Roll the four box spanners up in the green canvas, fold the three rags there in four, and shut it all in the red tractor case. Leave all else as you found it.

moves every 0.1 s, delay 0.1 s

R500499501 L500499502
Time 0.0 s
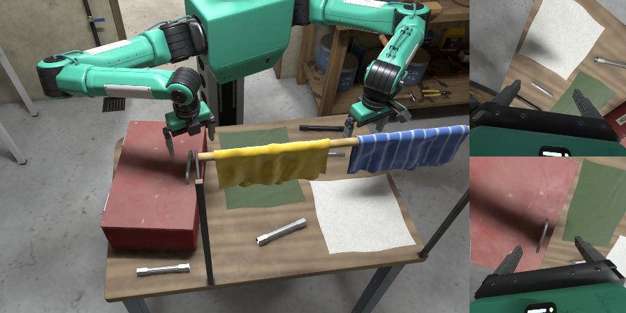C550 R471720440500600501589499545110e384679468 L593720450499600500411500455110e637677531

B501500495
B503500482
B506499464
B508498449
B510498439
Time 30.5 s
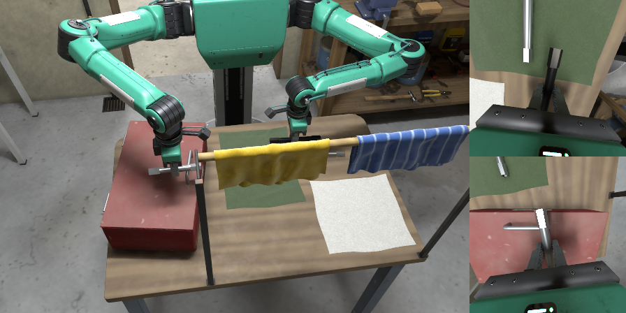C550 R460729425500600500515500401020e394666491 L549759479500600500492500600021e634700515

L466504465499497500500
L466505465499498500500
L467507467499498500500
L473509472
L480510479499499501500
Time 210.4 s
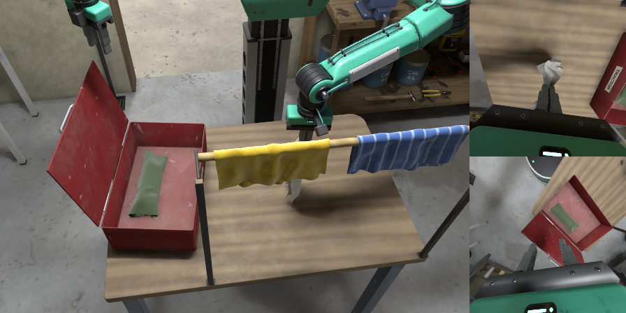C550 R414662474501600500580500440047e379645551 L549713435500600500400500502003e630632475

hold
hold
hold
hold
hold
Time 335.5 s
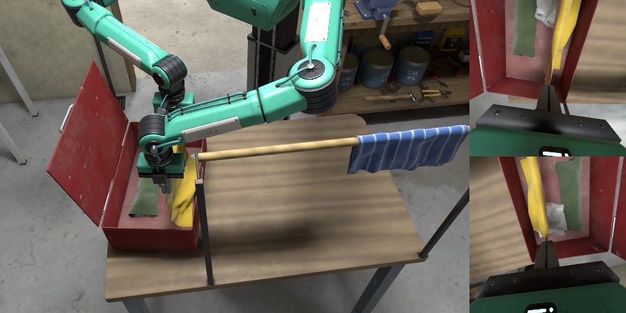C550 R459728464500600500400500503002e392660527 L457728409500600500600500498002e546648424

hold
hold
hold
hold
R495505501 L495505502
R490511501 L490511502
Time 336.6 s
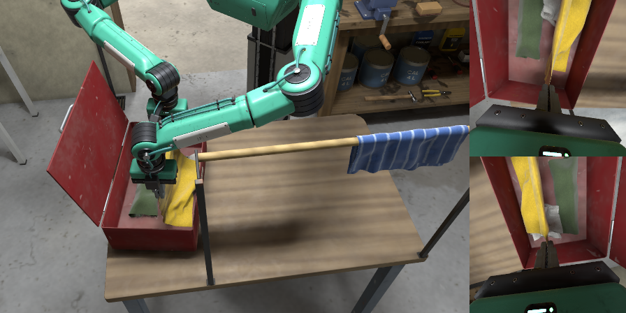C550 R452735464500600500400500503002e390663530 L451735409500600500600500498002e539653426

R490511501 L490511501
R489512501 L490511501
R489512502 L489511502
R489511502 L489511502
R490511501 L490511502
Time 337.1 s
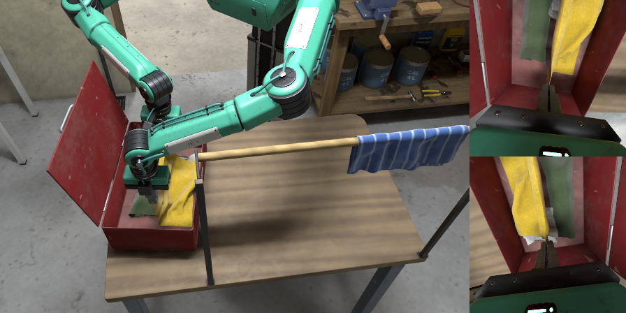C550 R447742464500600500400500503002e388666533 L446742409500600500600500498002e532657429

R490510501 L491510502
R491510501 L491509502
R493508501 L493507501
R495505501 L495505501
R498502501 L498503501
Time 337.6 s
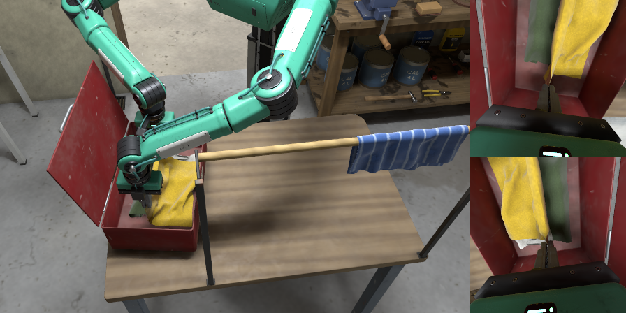C550 R442748465500600500400500503002e387668535 L440747409500600500600500498002e526661433

R500500501
hold
hold
hold
hold
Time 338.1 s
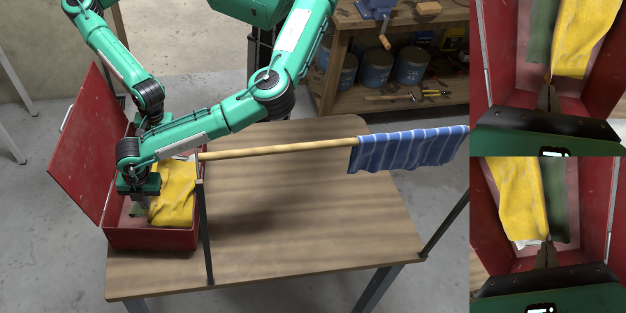C550 R441748465500600500400500503002e387668536 L440748409500600500600500498002e525662433

R501499500 L502498501
hold
hold
R501499501
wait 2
R499498501
R498497501500500501500 L500498501
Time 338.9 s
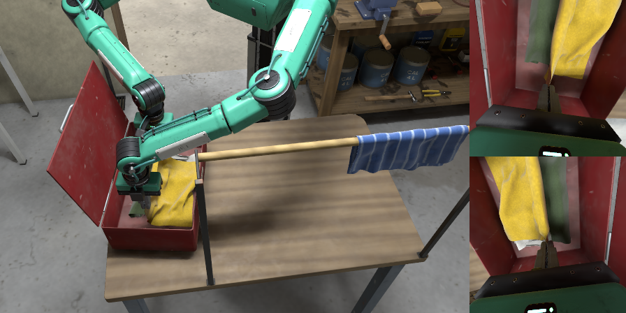C550 R441748464500600500400500503002e387668536 L440748409500600500600500498002e525662433

R495495501500500503500 L499498502
R493493501500500504500 L498497502
R492492501500500505500
R492492501500500505500 L499497501
R492492501500500506500 L498497502
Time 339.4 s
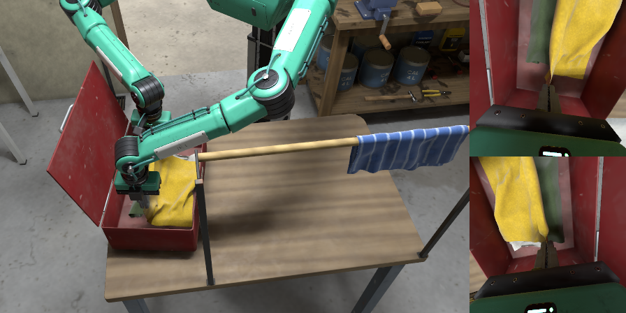C550 R438745464493600500400493503002e387666535 L439748409500600500600500498002e524662433

R492492501501500506500 L498497502
R493493501501500505500 L499497502
R493493500500500504500 L499497501
R496495500
R498497501500500501500
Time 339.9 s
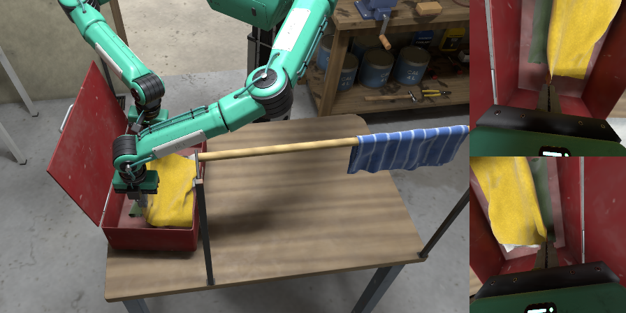C550 R434742464485599500401485502002e387662534 L438747410500600500600500498002e523661434

hold
hold
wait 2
R502500501 L501500501
R503502501 L501501501
R505505501500500499500 L501503501
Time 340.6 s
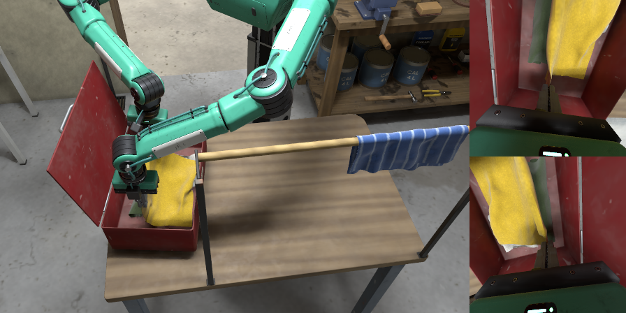C550 R434742464485599501401485502002e387662534 L438747410500600500600500498002e523661434

R507506501500500497500 L501505501
R509507501499500497500 L500507501
R509507501499500497500 L500507501e494503505
R510508502500500497500 L502506502
R510507501500500497500 L504505501
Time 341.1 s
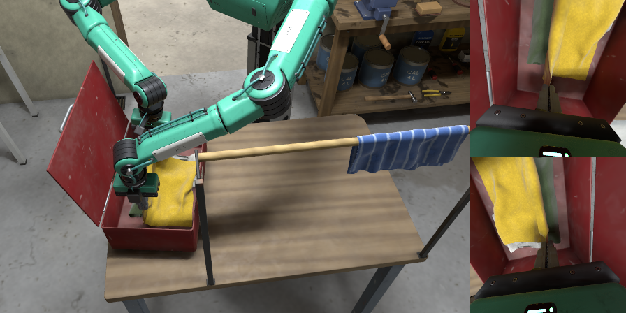C550 R437746464489599500401489502002e388665534 L438750410500600500600500498002e522663435

R512506501500500497500 L507505501
R513505500500500497500 L510505501500500499500
R514505501500500497500 L513505501
R514505501499500497500 L514504501500500498500
R514505501499501496500 L514504501
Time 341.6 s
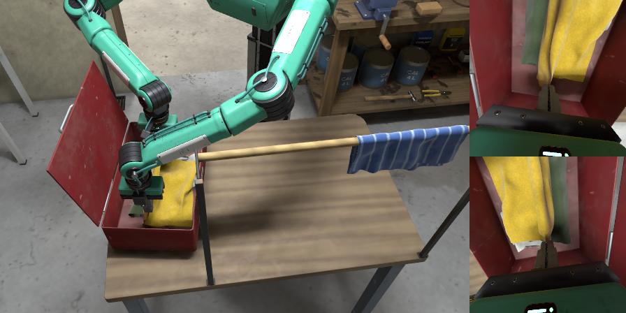C550 R443749464494600501400494502002e390668533 L442754410501600500600499498002e525664434

R513505501500501496500 L514504501500501498500
R512506502500500497500 L514505500
R512507502500500498500 L512506501500500499500
R511507501500500498500 L511507501500500498500
R510507501500500498500 L511507501
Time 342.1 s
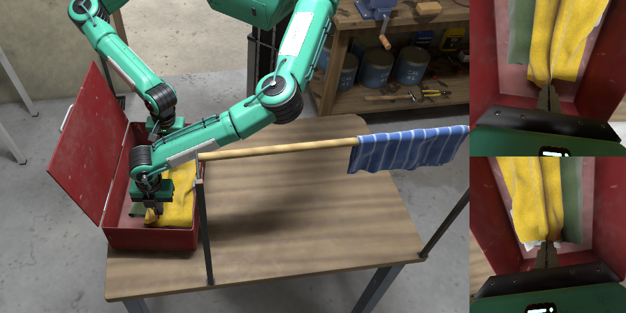C550 R450753465500600500400500503002e392672532 L448757410504600500600496497002e530665432

R509508501499500498500 L510508501500500498500
R509509501 L510508501
R509509501500500499500 L509508502499500498500
R509508501500500498500 L510508501
R509507501 L509507501500500499500e498502501
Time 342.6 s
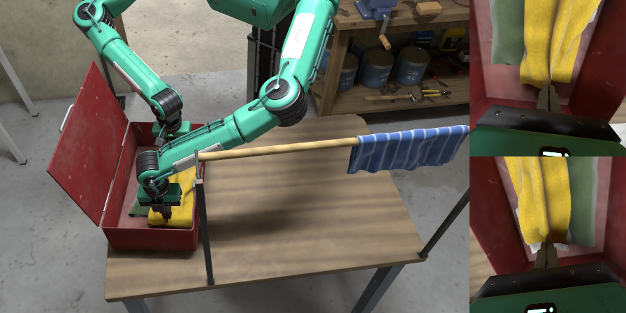C550 R455758464503600500400503503002e395676531 L454762410507600500600493497002e532667432

R508506501500500499500 L508505501500500499500
R505504501500500499500 L505503501500500499500
R502501501
L501500501
hold
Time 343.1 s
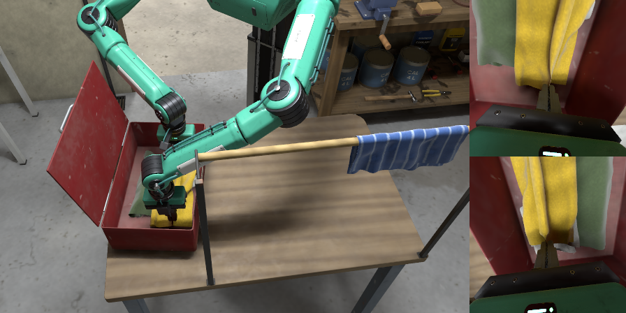C550 R458761464505600500400505503002e397678531 L457765410508600500600492497002e533668432

hold
hold
R503500501500500499500 L503498501500500499500
R505500501500500498500 L505498501
R507501501500500498500 L506498501500500499500
R507500501500500498500 L506499501
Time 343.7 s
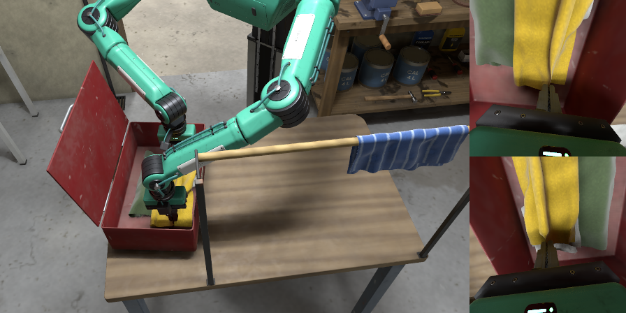C550 R459761464506600500400506502002e397678531 L458765410509600500600491497002e533668432

R505500501 L504499501500500499500
R502499501499500499510 L502499501500500499510
R502499502499500499507 L502498502499500500507
R503498502500500500507 L503498502499500500503
R504498501 L504497501
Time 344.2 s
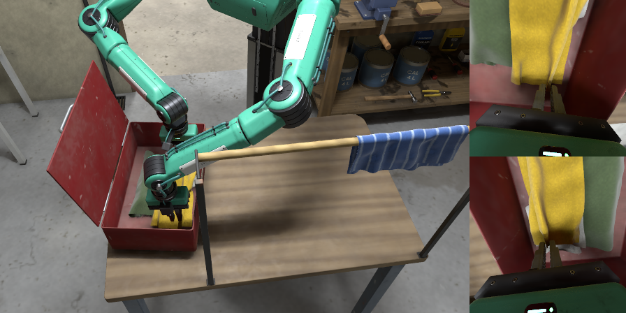C550 R461761464509600500400509502008e397679531 L460765410510599500599490498009e535667431

R504498501500500500506 L505497500500500500507
R504498501 L505497500
R504497501500500500507 L504498501500500500506
R504497501 L504497502
R504497501 L504497502
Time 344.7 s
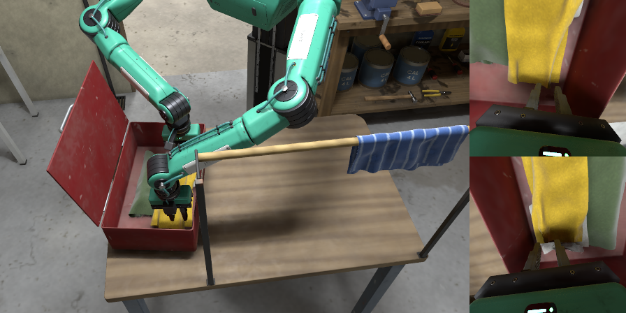C550 R463760464509600500400509502028e398679530 L462764409510599500599490498028e537667430

R502495501 L502495501
R501491501500500501504 L501492501500500501504
R499484501500500502500 L500487502500500503500
R499478502500500502503e496486495 L500482502500500503503
R499474502500500503500 L500480502500499503500
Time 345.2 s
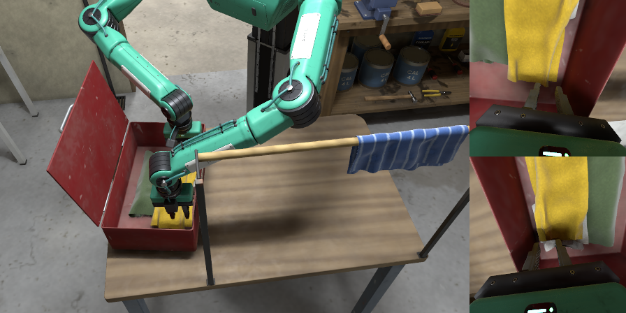C550 R464757464507600500400507502032e398677529 L463761410508600500600492498032e540665429

R499472504500500503500 L499482502500497504500
R500467507500500502500 L498487503500493503500
R500462510500500502500 L497491503500488502503
R501458513 L496495502500484501500e497498501
R502456515500500502500 L496497502499482501500
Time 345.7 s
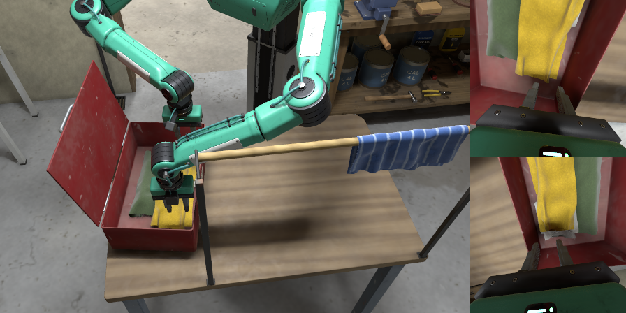C550 R464740466503600500400503502035e395668528 L462753410503600500600497508038e544662427

R502455516 L496497503499482501500
R503456516 L496498503500482501500
R502458519501498501500 L496498502500482501500
R501461524501495502500 L496498502499482501503
R501464529500492501500 L496498503499482501500
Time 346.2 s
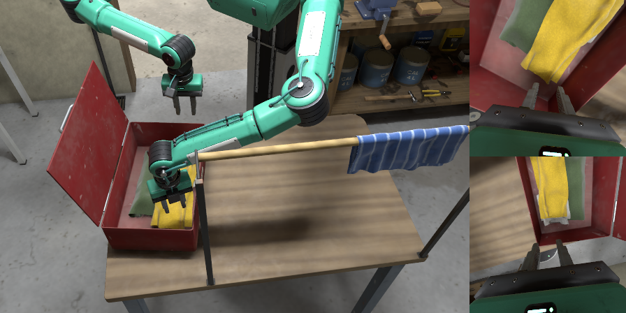C550 R465717474501600500400501501035e390656528 L459752411501600500592498540038e543662427

R502466534500490500500 L496498503500482501500
R501468536501489500500 L496498503500482500500e493500502
R501468536501489500500 L496499503500482500500
R501468535501489500500 L496500502500482501500
R501470534501489500500 L497501501500482501503
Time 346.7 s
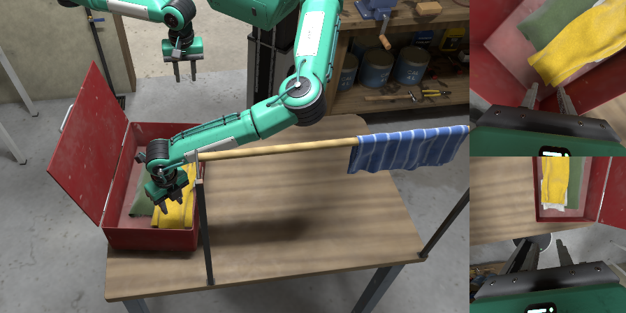C550 R465699491500600500401500484035e384647533 L457752411501600500573499568041e542662428

R501474530501490500500 L498503501499481501500
R501480524500492500500 L498505502499482500500
R501488514 L498506502500482500500
R501495506501498500500 L498506501500482500500
R501498502 L498506500500482500500e492503503
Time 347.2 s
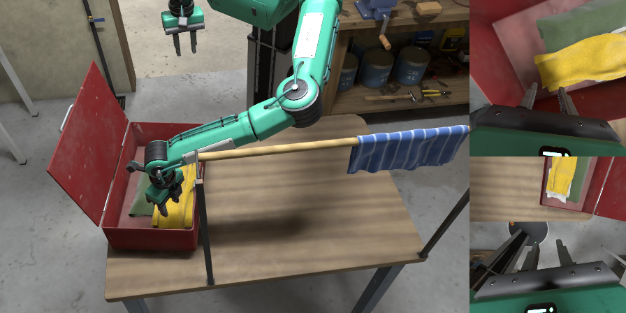C550 R466687504500600499405500469035e380640537 L456754412500600500546500589044e541665429

Re499496501 L498506501500482500500
L498505501500482500500
L499505502500482501500
L499504501499485501500
L500503500499489500500
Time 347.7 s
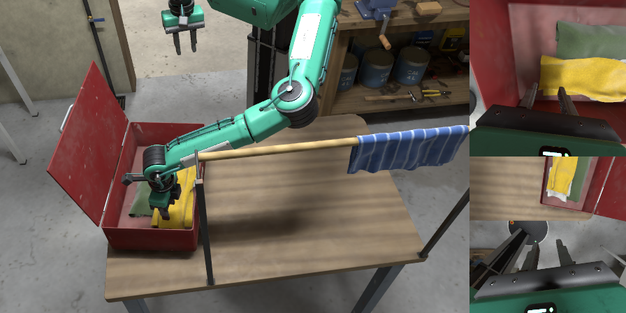C550 R466687504500600500405500468035e380639537 L454758412500600501514499599044e538667430

L499501501500494500500
L500500501500497500500
hold
hold
hold
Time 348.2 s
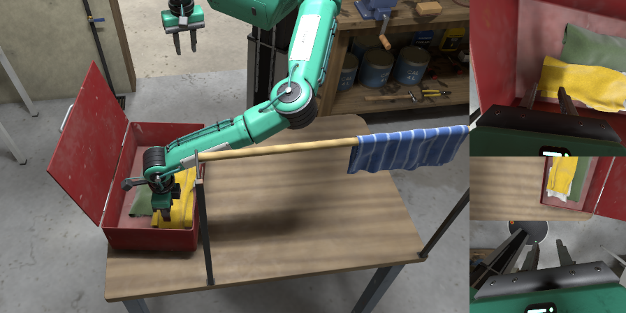C550 R466687504500600500405500468035e380639537 L454759412500600500502500600044e538668431

hold
L500502501
L500506501501500500500
L500511501
L500514500501500500500
L500515500501500500500
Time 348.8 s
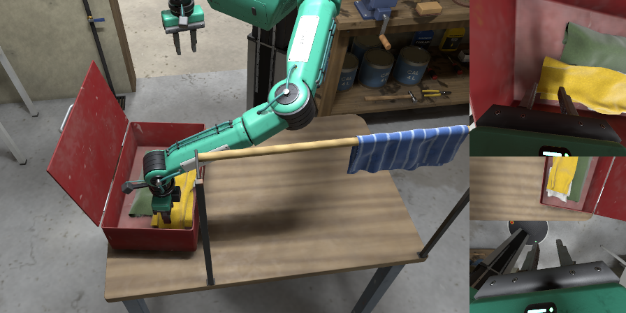C550 R466687504500600500405500468035e380639537 L454763411500600501502499600044e537669431

L500514500501500500500
L500513500501500500500
L500512500501500500500
L500508500
L500506501
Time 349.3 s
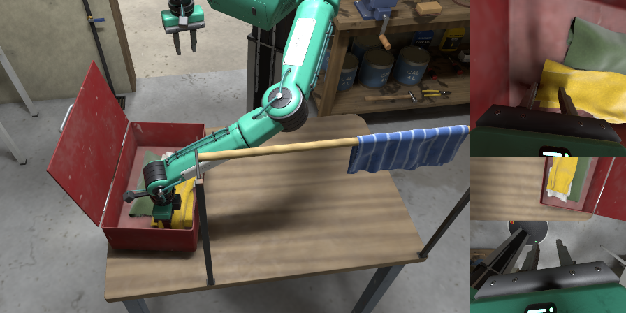C550 R466687504500600500405500468035e380639537 L454771411501600503502496600044e534674434

L500504502
L501504502
L501503501
L501503500
hold
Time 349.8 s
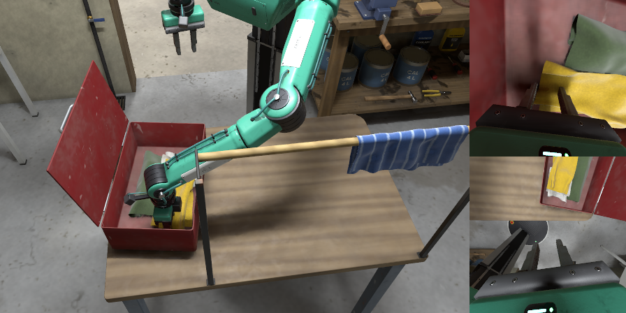C550 R466687504500600500405500468035e380639537 L453773411500600503502497600044e533676436

L501500501
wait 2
L500500501
L500501501500500500495
L501501502
L501500504500500500494
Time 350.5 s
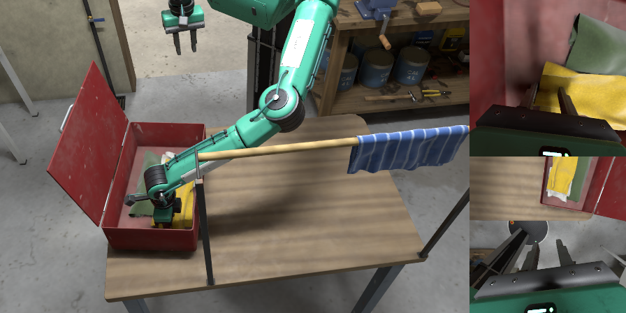C550 R466687504500600500405500468035e380639537 L453774411500600503502497600039e532677436

L501500504
L501500504500500500496
L501500504
L501500504500500500495
L501500504
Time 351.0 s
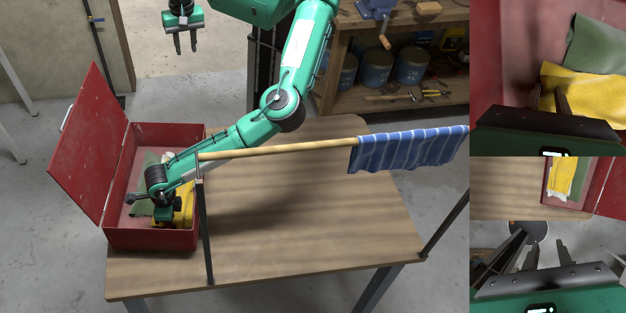C550 R466687504500600500405500468035e380639537 L453774412500600504502496600028e533677436

L501500504500500500495
L501500505
L501500505500500500495
L501500505
L501501504500500500495e497500501
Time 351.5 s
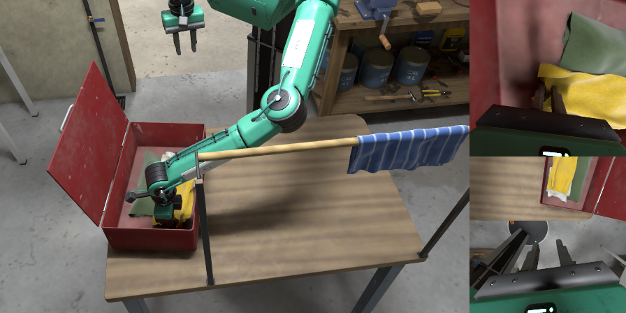C550 R466687504500600500405500468035e380639537 L453774414500600504502496600014e533677436

L501501505e496499500
L501501505500500500497
L500501505
L500501505500501500505
hold
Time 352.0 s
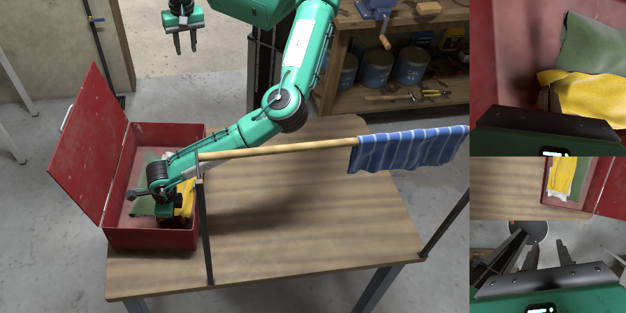C550 R466687504500600500405500468035e380639537 L454774415500600503502497600002e534676435

L501501503500500500500
L501501502500500500497
hold
hold
hold
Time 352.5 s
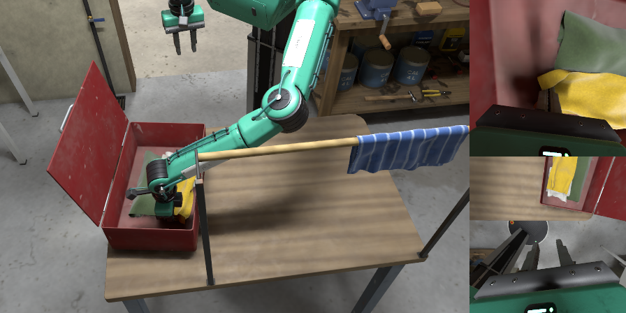C550 R466687504500600500405500468035e380639537 L454774416500600503503497600002e534676435

hold
hold
L501501502500500500504
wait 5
L501499502
L501498502
L500495502
L500491502
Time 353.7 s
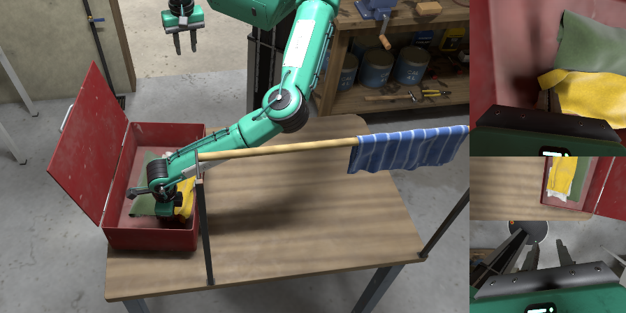C550 R466687504500600500405500468035e380639537 L454774416500600503503497600002e534676435

L501489503
L501488504
L501486506
L500485507
L500485508
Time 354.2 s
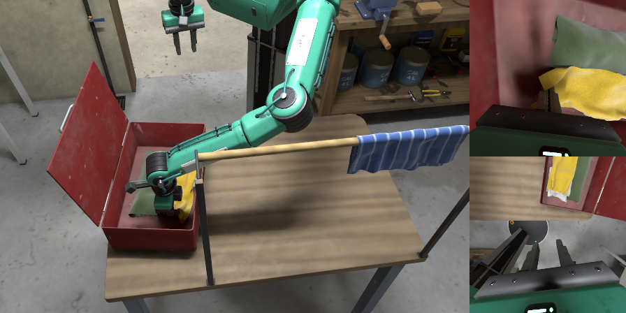C550 R466687504500600500405500468035e380639537 L454768418500600503503497600002e536673433

L501485508
L501485509
L501487511
L501489513501500500500
L501490514
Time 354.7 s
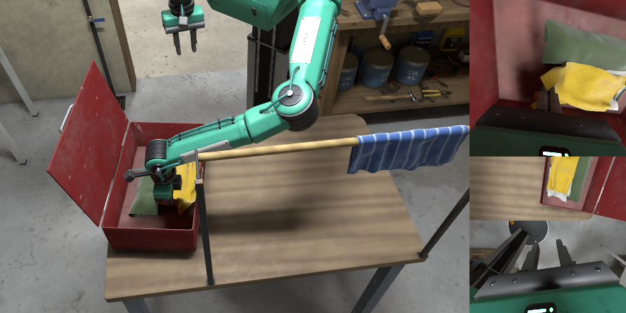C550 R466687504500600500405500468035e380639537 L454761422500600503503497600002e539670431

L501491515e499496499
L501492516e498496499
L501492516501500500500e499496499
L501492515
L501492513
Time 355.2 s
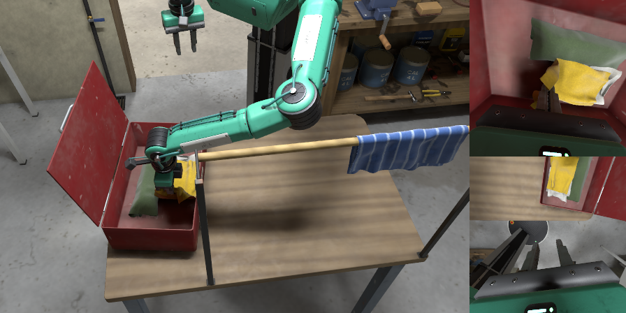C550 R466687504500600500405500468035e380639537 L454757430500600505503495600002e541667430

L501494512
L500496507501500500500
L500498504
hold
hold
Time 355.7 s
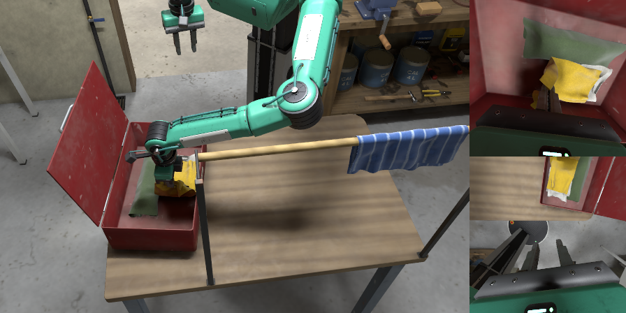C550 R466687504500600500405500468035e380639537 L454755434500600506503494600002e541667429

hold
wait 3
L501499503
L501499506
L501499510
L501500514
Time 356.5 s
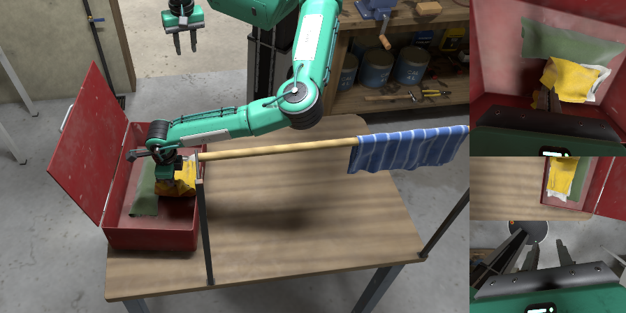C550 R466687504500600500405500468035e380639537 L454755435500600506503494600002e541667429

L501501517
L501501518501500500500
L501500517
L501501517
L502502516
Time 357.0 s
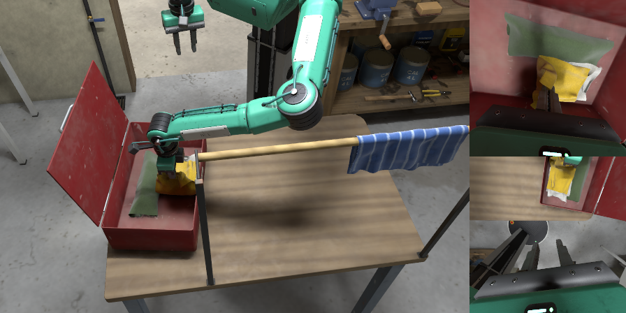C550 R466687504500600500405500468035e380639537 L454755443500600506503494600002e541668430

L502504515
L501505513501500500500
L501505513
L501505512
L501506512
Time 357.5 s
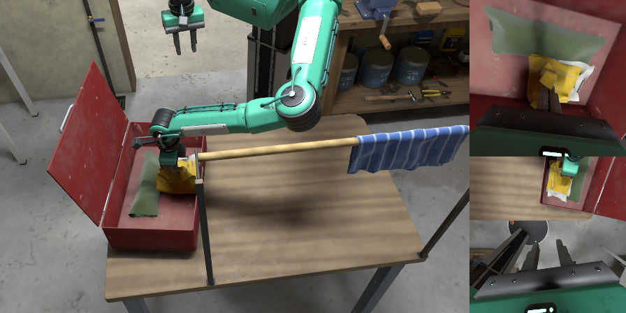C550 R466687504500600500405500468035e380639537 L455758450500600507503493600002e541670431

L501506511e494502502
L501506512
L501505511
L501505510
L501503507
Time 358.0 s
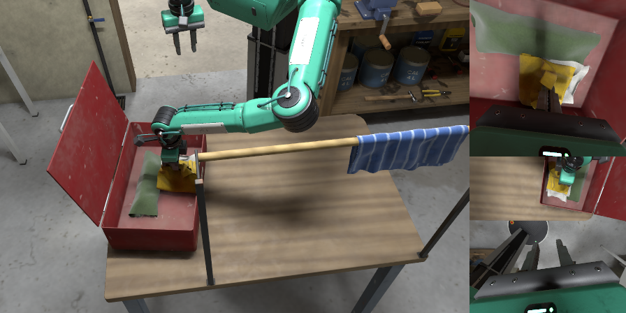C550 R466687504500600500405500468035e380639537 L455761456500600507503493600002e539672432

L501501505
hold
hold
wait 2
L500499503499500500511
L500499506499500500522
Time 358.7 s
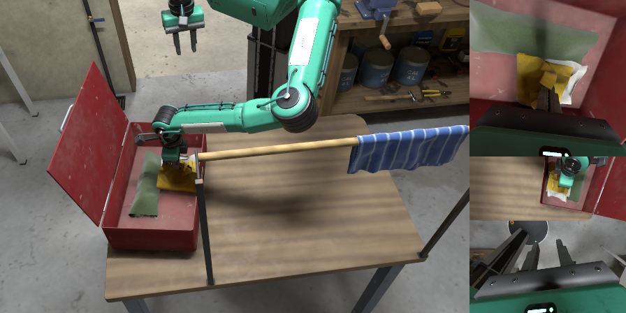C550 R466687504500600500405500468035e380639537 L455762457500600507503493600002e539673432

L501499508
L501498508500500500511
L501498507
L501498507500500500511
L501499507
